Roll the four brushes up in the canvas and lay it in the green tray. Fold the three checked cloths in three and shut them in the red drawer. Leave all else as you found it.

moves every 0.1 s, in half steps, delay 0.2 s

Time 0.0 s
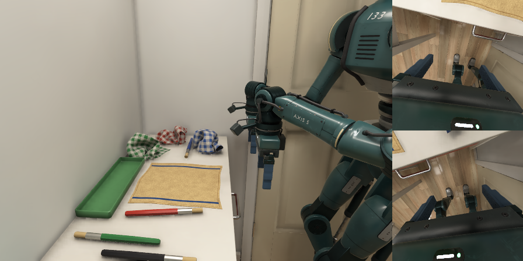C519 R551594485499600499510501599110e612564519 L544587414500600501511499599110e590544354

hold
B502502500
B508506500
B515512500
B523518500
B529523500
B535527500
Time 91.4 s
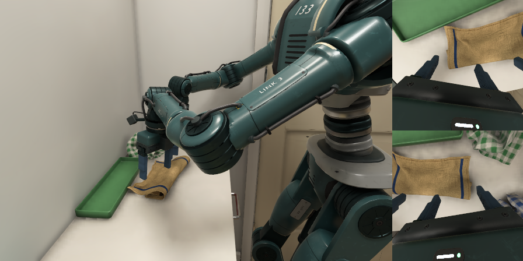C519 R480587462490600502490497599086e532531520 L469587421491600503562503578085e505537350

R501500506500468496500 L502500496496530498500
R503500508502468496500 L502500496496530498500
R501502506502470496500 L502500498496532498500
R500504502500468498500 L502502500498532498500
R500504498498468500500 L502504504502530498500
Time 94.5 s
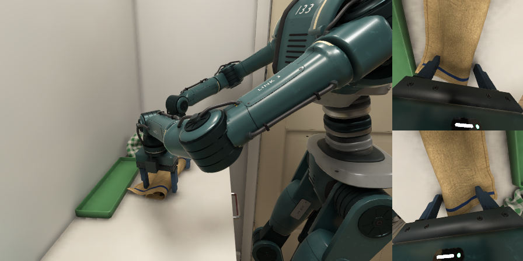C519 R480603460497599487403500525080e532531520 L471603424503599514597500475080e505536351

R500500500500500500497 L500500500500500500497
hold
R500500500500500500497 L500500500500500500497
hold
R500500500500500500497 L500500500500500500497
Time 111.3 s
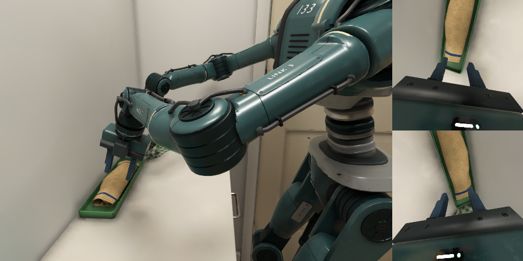C519 R449580448465593489406465507047e520522508 L446581406467593517594534493047e503527331

R509504515496524496500 L518494478512496497500
R510506519496528496497 L522494476514496497500
R510506521497528494500 L522492476514496497500
R510506521495530493497 L523492474514496497500
R510506521495530493500 L523490474516494498500
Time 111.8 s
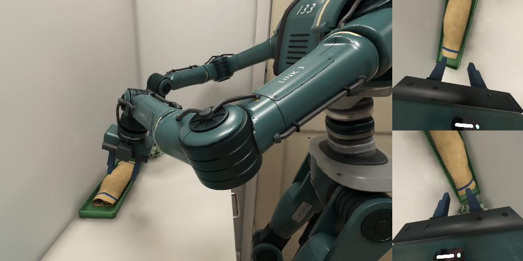C519 R451581452466594493409469526038e521523510 L450579402468591525594533499050e507528323

R512508521497530494500 L523492474516494498500
R512508521497530494500 L523492474516496498500
R510506519496530496500 L523492474515496495500
R510504519496530496500 L523492474515496495500
R512506521495530493500 L523492474516496498500
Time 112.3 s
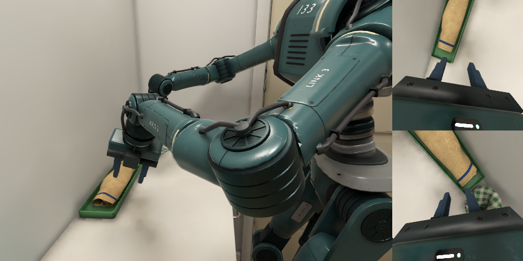C519 R454583458471596498418476552035e523525511 L457577394469587537595530509050e516528310

R512508521495530493500 L523490474516496498500
R510506521497530494500 L523490474516494498500
R510506521497530494500 L522492476516494498500
R510506521497530494500 L524494476514496497500
R510508523496530496500e505498509 L524494476514496497500
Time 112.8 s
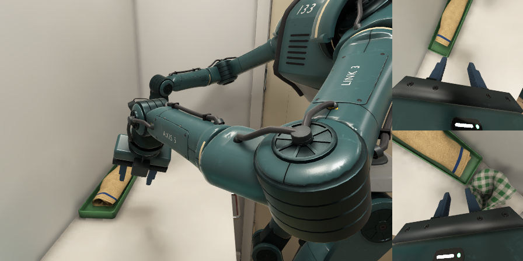C519 R457585464476597502436483575035e525527513 L463574387469582549595526518050e525526300

R510508523494530495500 L524494478514496497500
R508506523495530493500 L526496478515496495500
R508508525497530494500 L526496480516496496500
R510508525497530494500 L526496478516496498500
R510506525496530496500 L526496478514496497500
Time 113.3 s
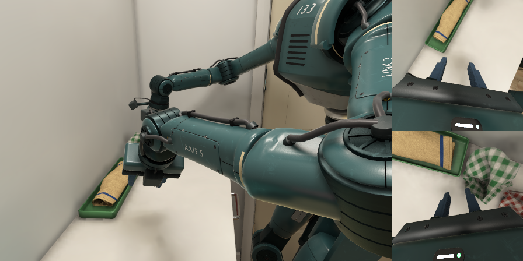C519 R459587470483598504459489591035e527527514 L470572381469575558595520525050e535521291

R508506525496530496500 L526498480514496497500
R508508525497530494500 L526498480516496498500
R508508525495530493500 L526496480516496498500
R508508523494530495500 L526496480514496497500
R508508525496530496500 L526496478514496497500
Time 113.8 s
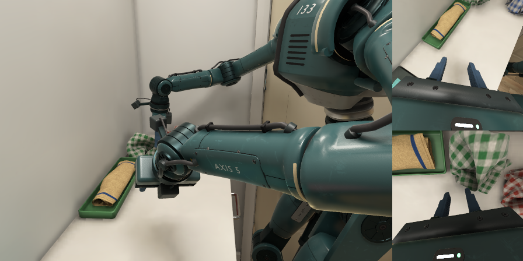C519 R462589477490599505487494599035e529528516 L477571375468566568594513532050e545514285

R508508525497530494500 L526496478514496497500
R508508523497530494500 L526496478515496495500
R508508525496530496500 L526496480516496496500
R508508525496528496500 L526496480516496498500
R506508521496522496500 L519498486512498499500
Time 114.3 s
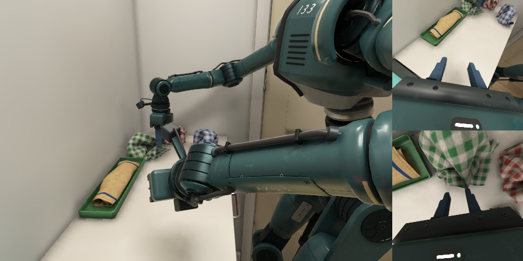C519 R464591484496600502516498599035e531530517 L484570369467557575593505537050e552506281

R502508516498514498500 L513500493510498501500
R499508514500510500500 L509500495508500503500
R499506514500508500500 L508498497508500503500e512506499
R501506512498508498500 L508498497508500503500e516512500
R500510516498510498500 L512500497512500503500e524518498
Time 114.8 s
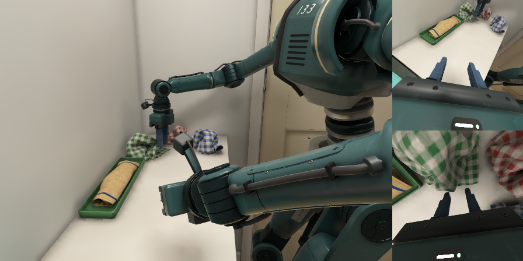C519 R465593489499600501534500594035e533530519 L489570365465549580592501540050e556502279

R498514522500510500500 L513500495516500506500e534534501
R498516526502512500500 L513500491516500506500e544540502
R498516524500510500500 L513500489514500505500e544538504
R498514522500508500500 L511498491514500505500e538534506
R500510516500506500500 L507500495510500505500e527528507
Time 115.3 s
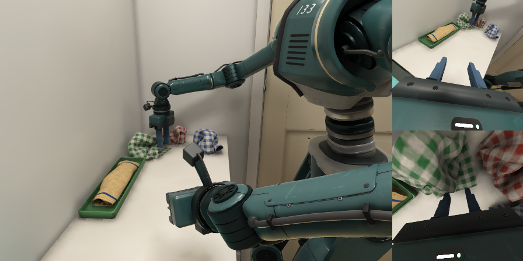C519 R465596495500600500543500590035e534531519 L492570363463538585592500540050e564508279

hold
L502500500
hold
hold
R501502510500490500500
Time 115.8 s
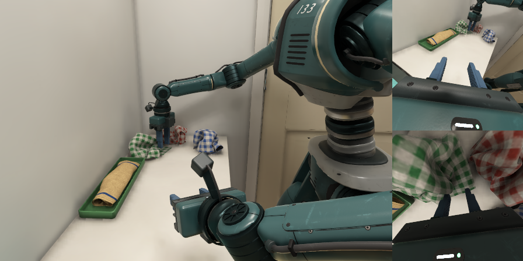C519 R464598498500600500547500588035e535531519 L494570362462531587592500540050e570513280

R504506518500480500500
R506510519500480500500
R507512515500482500500
R503516508
R500518504
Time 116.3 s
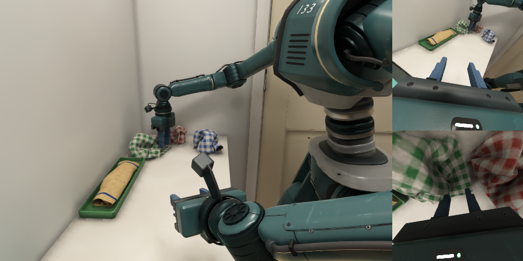C519 R465600501500600500537500593035e536531521 L494570362462531587592500540050e570513280

R500512500
hold
hold
hold
R500504500
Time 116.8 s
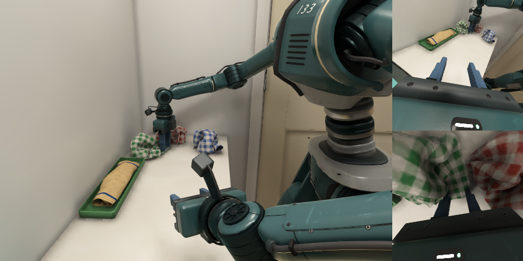C519 R466603502500600500533500594035e536532520 L494570362462531587592500540050e570513280

R500508500500498500500
R500510500
R500508500
R500508500
R500508500500500500497
hold
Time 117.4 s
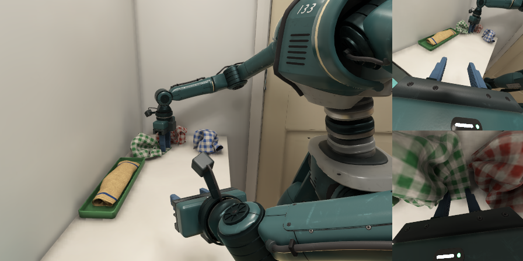C519 R465604502500600500532500595035e536532520 L494570362462531587592500540050e570513280

hold
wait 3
R502506502502502498492
hold
hold
R502506502500500498492
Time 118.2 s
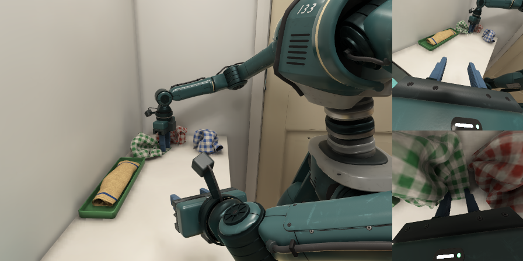C519 R465604502500600500533500595032e536533520 L494570362462531587592500540050e570513280

hold
R502508502502500500493
hold
R504506502500500498496
hold
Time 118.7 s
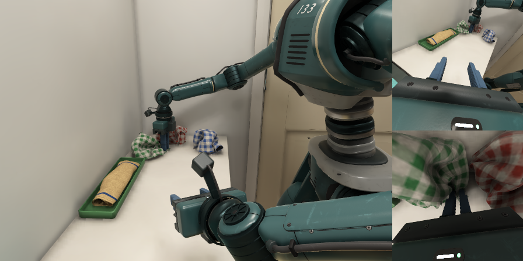C519 R465604502499600500532500595011e536533520 L494570362462531587592500540050e570513280

R502506502500500498497
hold
R502508500
hold
R502506500
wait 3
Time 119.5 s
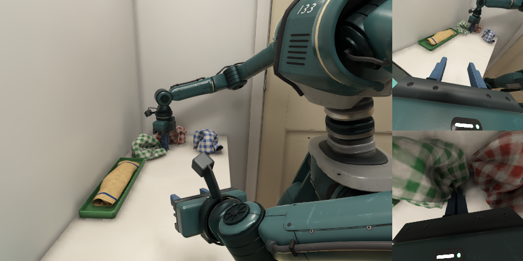C519 R465604502500600500532500595002e536533519 L494570362462531587592500540050e570513280

hold
R502508500
hold
hold
R502506500
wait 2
R503494494504500500500
R505480486508500501500
R504462478514498501500
R505450470518498502500 L500500500
R507444465520498504500
R508440463517498508500
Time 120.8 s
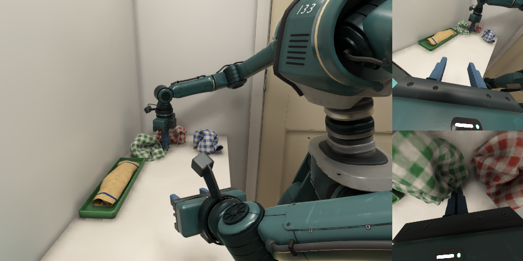C519 R466598498499600508532493595002e536532520 L494570362462531587592500540050e570513280

R510440463515498511500
R510438463513496513500
R508438463513496513500
R508440463513498513500
R510440461511498513500
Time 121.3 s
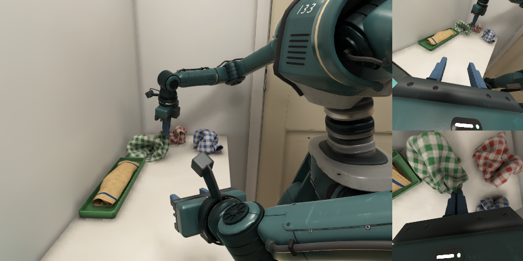C519 R469581488488597522530482594002e534528521 L494570362462531587592500540050e570513280

R510440461511496515500e481484492
R508438459510496517500e479482490
R506440456508494517500
R504442454506494519500e477484486
R505442452504494522500e475468492
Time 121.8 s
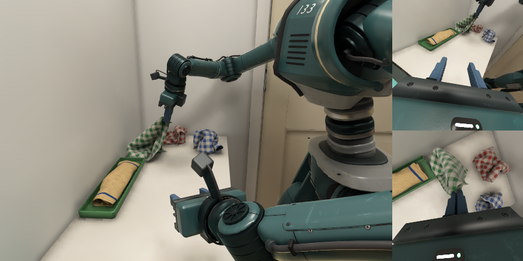C519 R471564477473591532531477592002e530525520 L494569362462531587592500540050e570513280

R505442452504494522500e471452493
R505442452504492522500e469448489
R505442450502492522500e467444483
R505442450502494522500e467438483
R505442450502494522500e468438477
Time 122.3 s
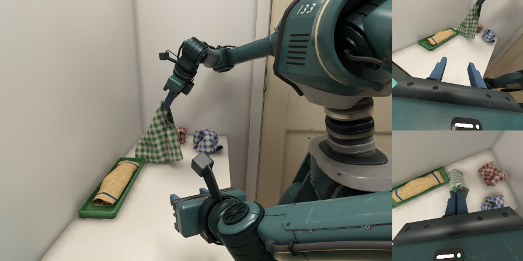C519 R473548464452582532529480594002e523515516 L494570362462531587592500540050e570513280

R503442448502492522500e469436469
R501444444498492524500e471432465
R500446442494492524500e477432468
R500448442492490523500e483432468
R500448442492490523500e486430460
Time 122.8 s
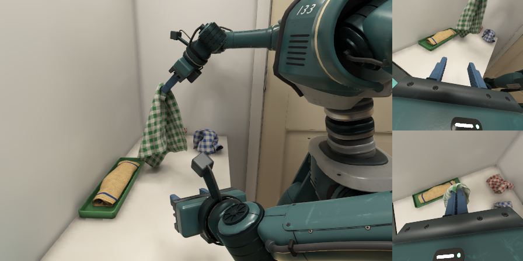C519 R474533449433569528527487595002e514497509 L494570362462531587592500540050e570513280

R499450444492492521500e490428461
R501454450494492520500e494436459
R502466462494494516500e497460470
R500478474497496510500
R499488486
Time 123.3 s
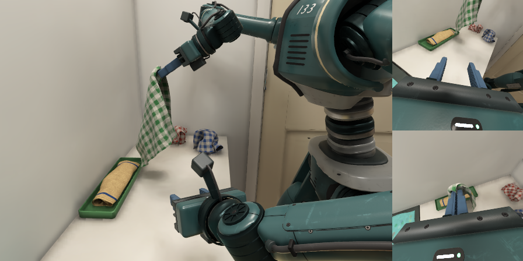C519 R474519434419556519521498598002e511478498 L494570362462531587592500540050e570513280

R498496496498498502500
hold
R500500502500500500500
hold
hold
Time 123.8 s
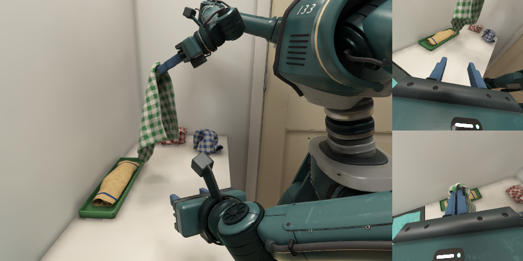C519 R474517432417553516519500598002e510476496 L494570362462531587592500540050e570513280

hold
hold
hold
hold
hold
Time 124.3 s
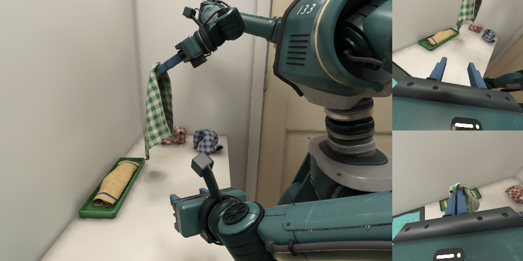C519 R474517432417553517520500598002e510476496 L494570362462531587592500540050e570513280

hold
hold
hold
hold
hold
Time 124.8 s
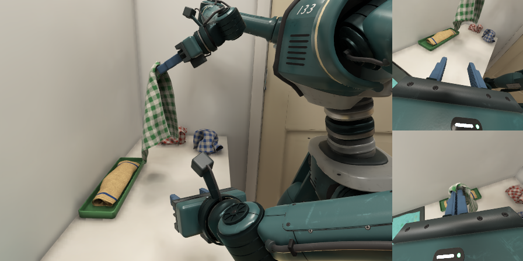C519 R474517432417553517520500598002e510476496 L494570362462531587592500540050e570513280

hold
hold
hold
hold
hold
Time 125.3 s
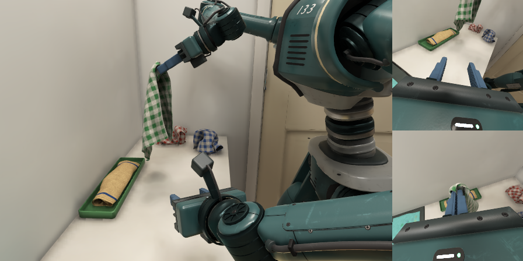C519 R474517432417553517520500598002e510476496 L494570362462531587592500540050e570513280

hold
hold
hold
hold
hold
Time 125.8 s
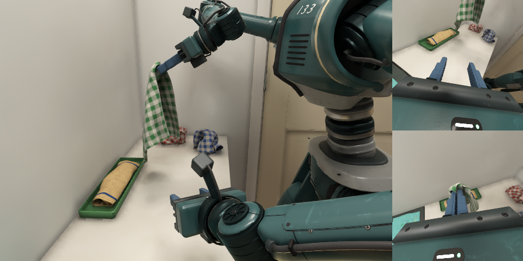C519 R474517432417553517520500598002e510476496 L494570362462531587592500540050e570513280

hold
hold
hold
hold
hold
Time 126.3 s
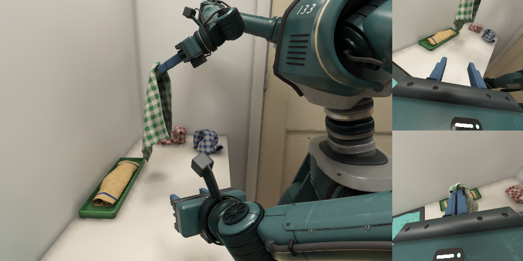C519 R474517432417553517520500598002e510476496 L494570362462531587592500540050e570513280

hold
hold
hold
hold
hold
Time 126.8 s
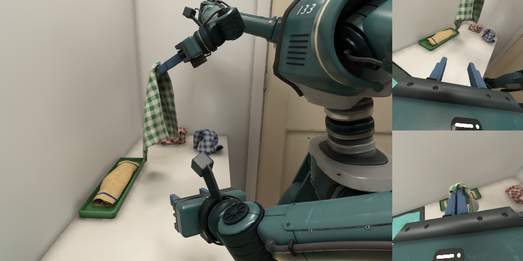C519 R474517432417553517520500598002e510476496 L494570362462531587592500540050e570513280

hold
hold
hold
hold
hold
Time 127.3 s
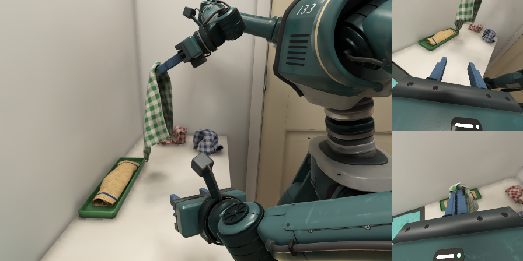C519 R474517432417553517520500598002e510476496 L494570362462531587592500540050e570513280

hold
hold
hold
hold
hold
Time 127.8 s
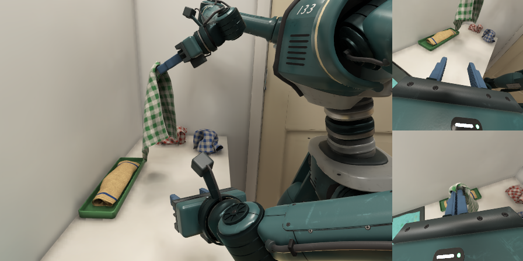C519 R474517432417553517520500598002e510476496 L494570362462531587592500540050e570513280

hold
hold
hold
hold
hold
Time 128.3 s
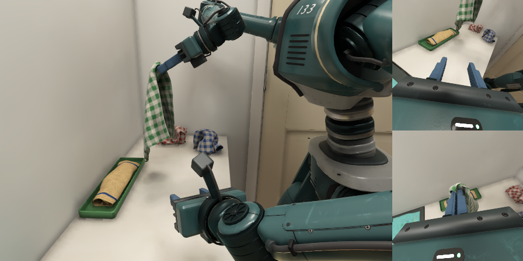C519 R474517432417553517520500598002e510476496 L494570362462531587592500540050e570513280

hold
hold
hold
hold
hold
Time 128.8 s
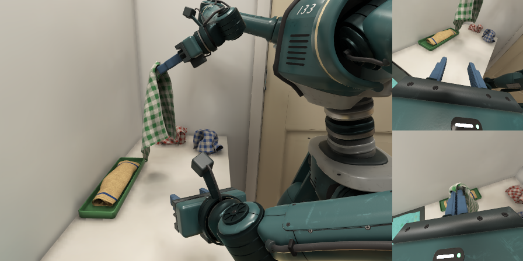C519 R474517432417553517520500598002e510476496 L494570362462531587592500540050e570513280

hold
hold
hold
hold
hold
hold
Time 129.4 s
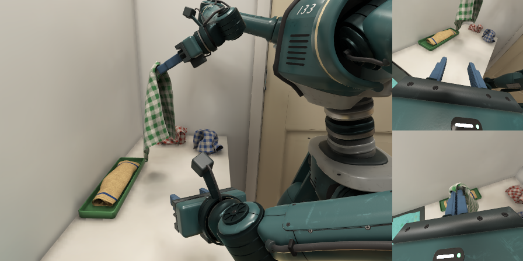C519 R474517432417553517520500598002e510476496 L494570362462531587592500540050e570513280

hold
hold
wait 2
L499498512502502500497
L497496528504502502496e503530508
L496494546508502503500e506552517
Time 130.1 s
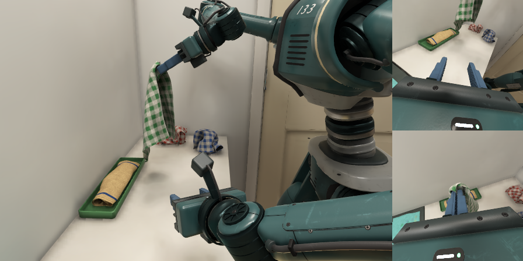C519 R474517432417553517520500598002e510476496 L494570362462531587592500540050e570513280

L494490558510504503497e502562522
L494488568510506503500e497568530
L493490572510506503497e493570533
L493490572512506505500e483560533
L493490572512506505497e475552532
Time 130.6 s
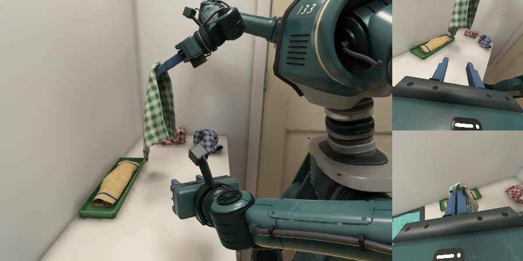C519 R474517432417553517520500598002e510476496 L492567375465524591593500536043e570527285

L491490571512506503500e473548534
L491490571512506503500e470548537
L489492571510504503500e466544539
L485496569508504503500e464540541
R500500500 L484498565508504503500e464538543
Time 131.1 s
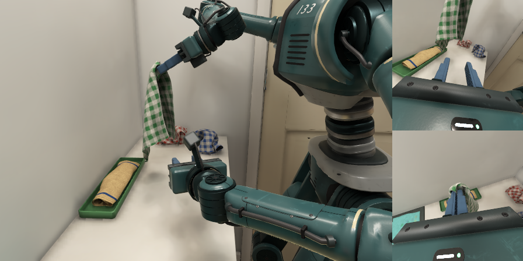C519 R474517432417553517520500598002e510476496 L490565394469513594595500531037e563543295

L484498561508504503500
L487500547
L491500529502500500500
L495500514502500500500
L500500504
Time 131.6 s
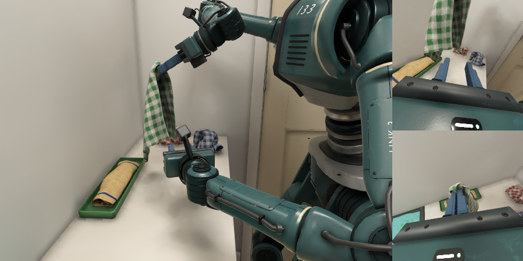C519 R474517432417553517520500598002e510476496 L486564413473504596596500527037e554552307

hold
hold
L500500504500500500497
L497500510500500500496
L496502518
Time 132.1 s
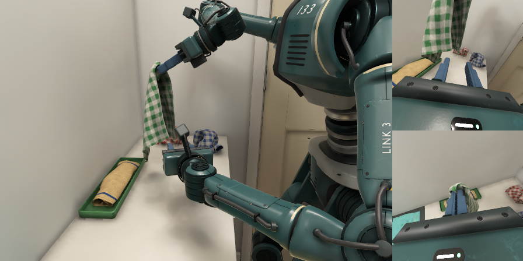C519 R474517432417553517520500598002e510476496 L485564415473504596596500527037e553554308

L496502522500500500497
L496502524
L494500526500500500497
L494500526
L494500526
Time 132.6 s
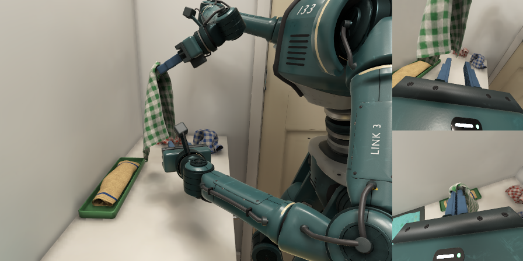C519 R474517432417553517520500598002e510476496 L484564420473503596596500527027e550555311

L492500525
L492500525
L492496523e477496510
L492494519
L495492514
